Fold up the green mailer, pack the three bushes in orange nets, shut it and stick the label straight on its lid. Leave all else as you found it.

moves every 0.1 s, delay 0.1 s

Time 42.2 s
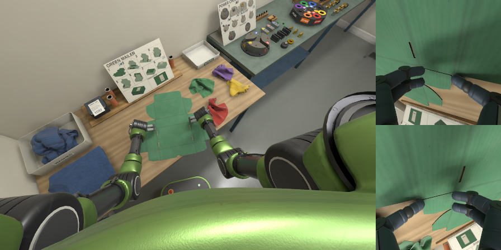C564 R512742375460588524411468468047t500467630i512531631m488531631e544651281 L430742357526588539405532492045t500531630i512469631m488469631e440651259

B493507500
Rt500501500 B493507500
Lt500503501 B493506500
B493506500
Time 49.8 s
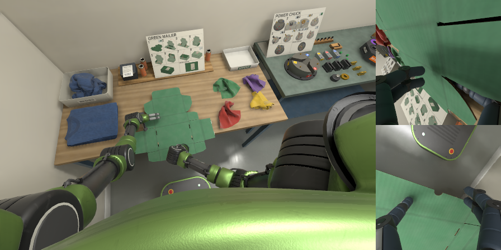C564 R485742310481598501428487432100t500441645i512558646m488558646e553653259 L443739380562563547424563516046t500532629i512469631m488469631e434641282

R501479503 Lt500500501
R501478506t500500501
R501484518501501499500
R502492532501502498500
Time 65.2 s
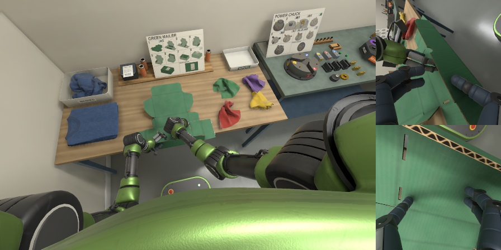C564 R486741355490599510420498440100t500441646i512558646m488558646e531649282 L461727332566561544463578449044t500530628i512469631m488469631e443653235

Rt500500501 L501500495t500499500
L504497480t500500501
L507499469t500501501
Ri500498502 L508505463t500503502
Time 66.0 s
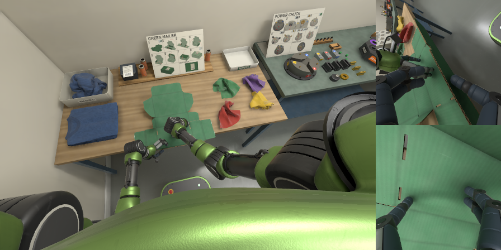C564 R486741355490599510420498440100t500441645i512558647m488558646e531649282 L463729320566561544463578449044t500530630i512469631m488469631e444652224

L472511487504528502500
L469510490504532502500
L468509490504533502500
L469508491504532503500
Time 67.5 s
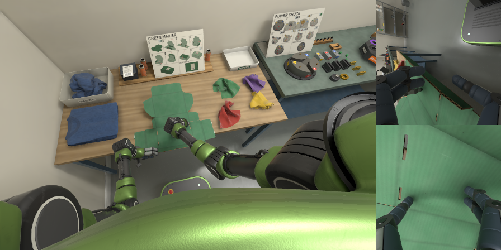C564 R486741355490599510420498440100t500441646i512558647m488558646e531649282 L448735311579561507440578484046t500532630i512469631m488469631e443654236

hold
L498491516
Ri500499502 L496481530500501500500
L499476539
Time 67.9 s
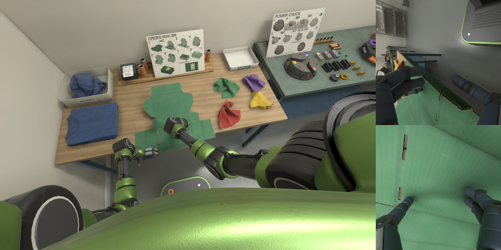C564 R486741355490599510420499440100t500441646i512558646m488558646e531649282 L448735311579561507440578484046t500532630i512469631m488469631e443653236

Rt500501500 L506477539
L516481535
L525485531
Ri500498502 L533491523t500498499
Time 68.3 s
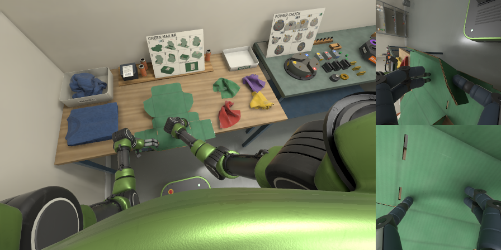C564 R486741355490599510420498440100t500441645i512558646m488558646e531649282 L450728323579562506440578484047t500534630i512469631m488469631e441653244

L539496515
L541503505
L540508496t500498500
L533512488
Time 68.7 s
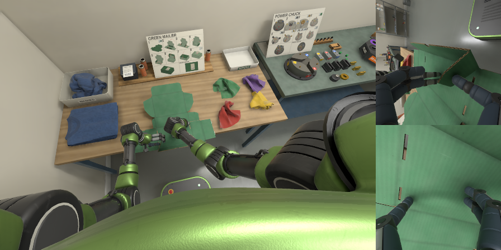C564 R486741355490599510420498440100t500441645i512558647m488558646e531649282 L461725329578562506440578485046t500532629i512469631m488469631e441653247

Rt500500501 L526513485
L516510488
L506504495
Ri500498501 L489495508
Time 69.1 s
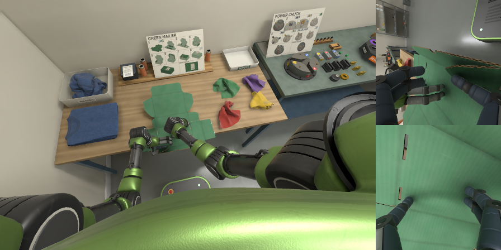C564 R486741355490599510420498440100t500441645i512558647m488558646e531649282 L470729325578562506440578485045t500531629i512469631m488469631e442653243

R503510498500500500500 L472487517t500501501
R504498498 L456487515
R506483498500501500500 L446490507
R506468498 L441492496t500501500
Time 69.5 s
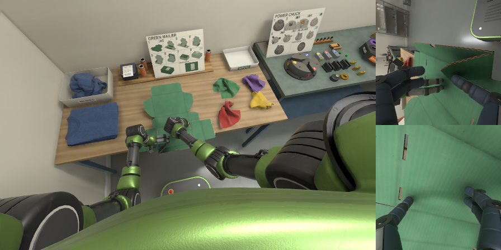C564 R486741354490599510420498440100t500441646i512558647m488558646e531649281 L463726328579561507440579485045t500531630i512469631m488469631e442653245

R503457498i500499500 L443491491
R502466497i500501499 L460493490
Rt500500499 L478496493
R501493499
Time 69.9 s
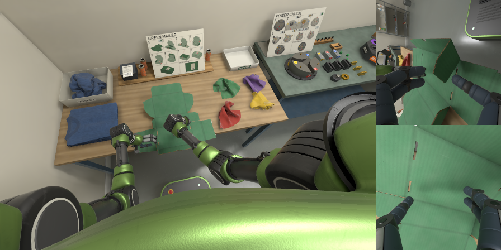C564 R488730353490599510420498440099t500441646i512557647m488558646e536651276 L446724325579561506440579484046t500532630i512469631m488469631e440653245

hold
hold
hold
hold
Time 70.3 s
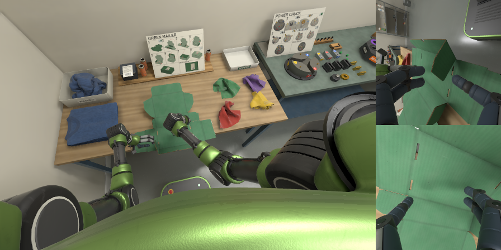C564 R488729353490599510420498440100t500441645i512558647m488558646e536651276 L443724325579561506440579484046t500532630i512469631m488469631e439653246

hold
L501499497
L501499497
hold
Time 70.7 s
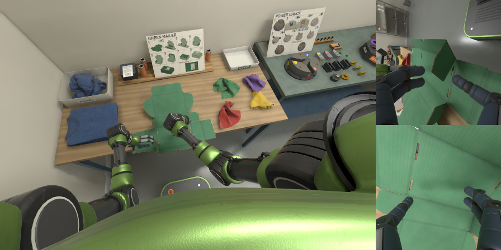C564 R488728353490599510420498440100t500441645i512558647m488558646e536651276 L444724325579561506440578485046t500532630i512469631m488469631e440653246

hold
R503497499t500502500i500499500m500499500 L500496499t500499500i500501500m500501500
R513485497t500510500i500491500m500490500 L494475497t500495500i500505500m500505500
R526471494t500513500i500488500m500488500 L488457497499500502500
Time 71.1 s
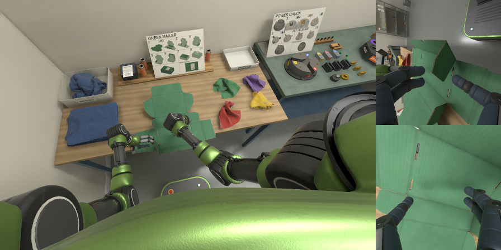C564 R488728353490599510420498440098t500442645i512557647m488557646e536651276 L444723324579561506440578484045t500532630i512469631m488469631e440653245

R535460492t500513498i500488500m500488499 L490466500495499509500t500495500i500505500m500505500
R542460489498501501500t500513492i500488494m500488493 L497489504489498516500t500499500i500501500m500501500
R552481485490505503500t500513486i500488489m500487488 L504509508487497523500t500495498i500503499m500503499
R561506479481509507500t500511487i500487485m500487486 L505516512487497527500t500497500i500503500m500503500
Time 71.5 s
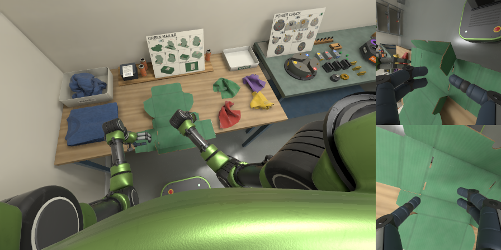C564 R499717351489599509420497441065t500459641i512541644m488541643e544653269 L441715325571570503432570478036t500527630i512474631m488474631e440653245

R565523473475512512500t500502500i500499500m500498500 L504516514490497529500t500496498i500503499m500503499
R564527467473513516500t500508498i500495499m500495499 L503513517493497530500t500500501i500501501m500501501
R557523462474514520500t500500499i500501500m500501500 L503509518496496531500
R549518458476514523500t500508494i500493495m500494495 L504504519499497532500t500501501
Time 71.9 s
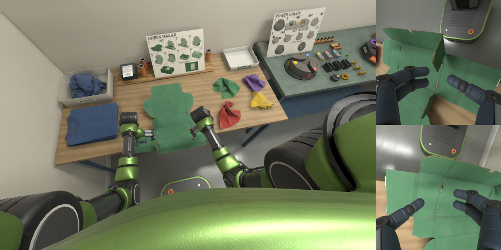C564 R519723341475596484415471456049t500468634i512534638m488533637e549653263 L441720329546589496415542469030t500524629i512476630m488476630e441652251

R540512458480514526500t500511494i500490495m500491495 L505499521502497532500
R533507459484515529500t500515493i500488495m500488495 L505494523506498531500
R526501463488515531500t500497499i500504500m500503500 L507489525509499530500
R519498468492515530500t500490501i500506498m500506499 L509489526510499528500
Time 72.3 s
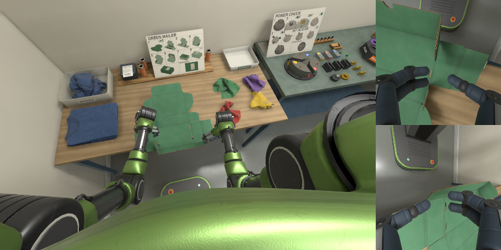C564 R532727328445578471424439480027t500480627i512523632m488523631e550653257 L441720337512599499406511466031t500525630i512476631m488476631e444651257

R506506480496511522500t500488503 L508504521508500520500
R492517492 L507524514
R482526502 L504539508502500504500
R477528505 L503546506
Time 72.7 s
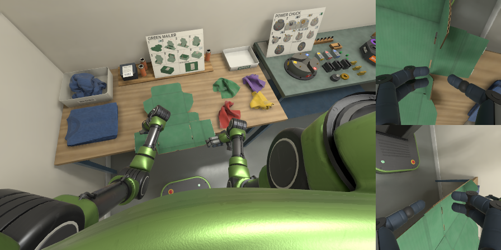C564 R532729322425561475439421491045t500468630i512531631m488530631e549653254 L443723344490599507406493466031t500525630i512476631m488476631e447650263

R471522503 L503548505
R467513499 L504546504
R469506497 L503538502
R476502497 L502529500
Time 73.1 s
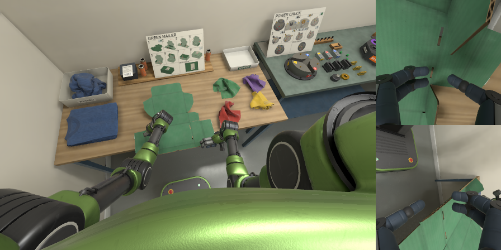C565 R523736323425561475439421491046t500468630i512531630m488531631e550653256 L444738345489599507406492466031t500525630i512476631m488476631e450647270

R485500498 L501523499
L500520499
L500514499
R499500499
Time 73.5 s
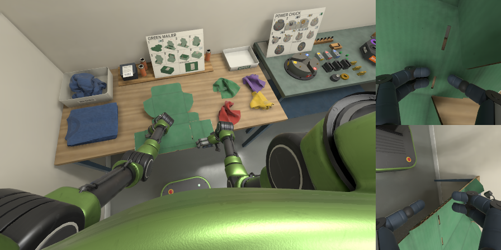C564 R518736323425561475439421491046t500468630i512531630m488531631e550653256 L445745347490599508406493466030t500525629i512478628m488477630e451644277

hold
Lm500500501
Lt500498499i500499502m500501500
Lt500495499i500501502m500503500
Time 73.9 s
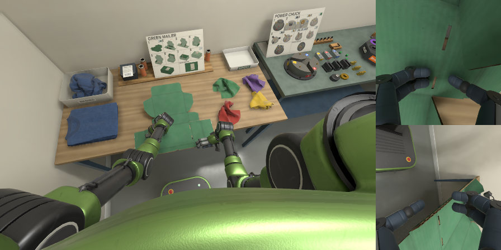C564 R518736324425561475439421491046t500468630i512531630m488531631e550653257 L445745347490599508406493466030t500525629i512479627m488478630e451643279

Lt500495499
Lt500494499i500502503m500504500
R498500501 Li500501503m500503500
R498500502 Lt500498500m500501500
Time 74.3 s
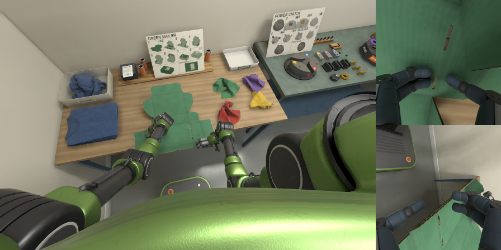C564 R518736323425561475439421491046t500468630i512531630m488531631e550653257 L445745347490599508406494466024t500521627i512481626m488480629e451643279

Lt500500501i500499504m500499501
Lt500501502i500498504
Lt500502502m500498502
Li500497504
Lt500503502m500497502
R497494507 Lt500503503
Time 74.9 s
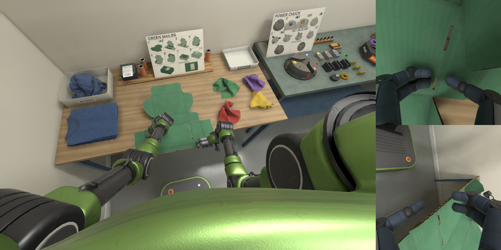C564 R518736324425561475439421491046t500468630i512531630m488531631e550653258 L445746347491599508406494466022t500520626i512481626m488480628e451643279

R495484520
R490476529 Lt500504503
R484473531
R476475526 Li500497505
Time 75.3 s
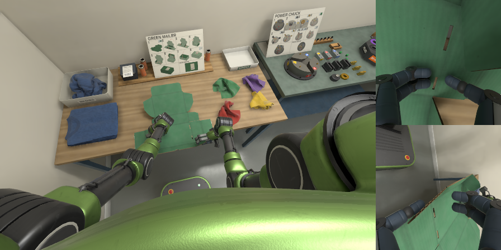C564 R516732330425561475439421491047t500467630i512531630m488531631e550654261 L445746347490599508406494466023t500520627i512480626m488480628e451643279

R468479518
R462485510t500502499
R459491501
R459499493 Lm500497502
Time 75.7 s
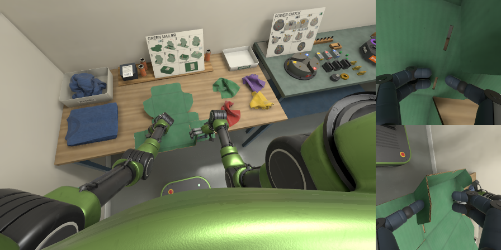C564 R508726335425561475439421491047t500467630i512531630m488531631e549653266 L445746347490599508406494466023t500520627i512480626m488480628e451643279

R462506485t500502499
R468512479
R476515476
R485514480
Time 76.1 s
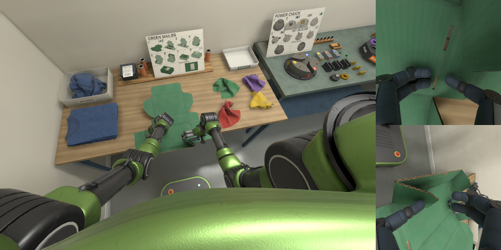C564 R495727331425561475439422491045t500469629i512531630m488531631e549653265 L445746347490599508406494466023t500520627i512480626m488480628e451643279

R492509487t500500501
R501499501t500500501
R512487518
R527482527
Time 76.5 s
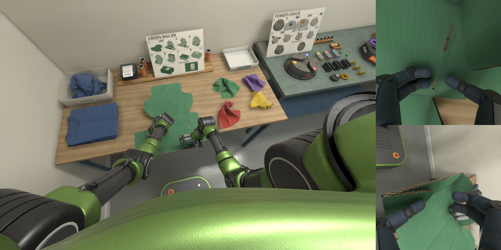C564 R493729328425561475439421491045t500469629i512531630m488531631e549654263 L445746347491599508406494466023t500520627i512480626m488480628e451643279

R541485528
R552489522t500499500
R557491517
R557490521
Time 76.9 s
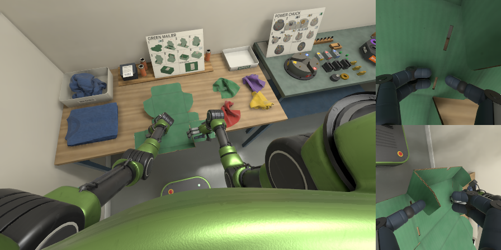C564 R506724336425561475439421491045t500469629i512531630m488531631e549653266 L445746347491599508406494466023t500520627i512480626m488480628e451643279

R553489532
R541493544505500501500
R525501553514500502500
R510510556523500504500
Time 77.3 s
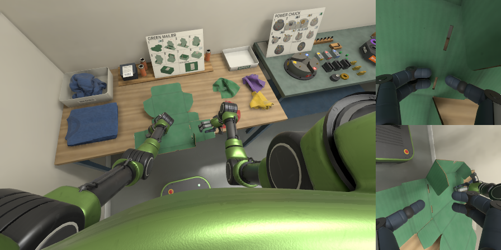C564 R523722347424561477440421489046t500468629i512531630m488531631e550653273 L445746347491599508406494466023t500520627i512480626m488480628e451643279

R501516558528500505500 L496508496
R496518558531500506500
R495519559532500506500
R491523557529500505500
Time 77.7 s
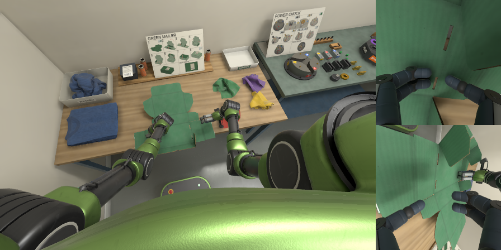C564 R524726366420560494445424465046t500468629i512531630m488531631e551651281 L445746347491599508406494466023t500520627i512480626m488480628e451643279

R485528554524501504500
R481529545517501502500
R480526533
R483519521
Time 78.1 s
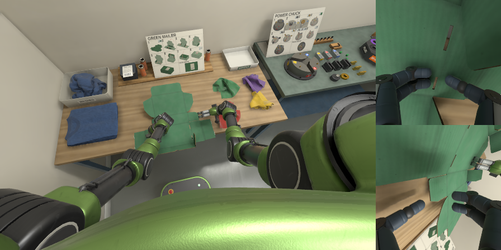C564 R520734382417556508449431448046t500468629i512531630m488531631e552648294 L445746347490599508406494466023t500520627i512480626m488480628e451643279

R489511510
hold
hold
hold
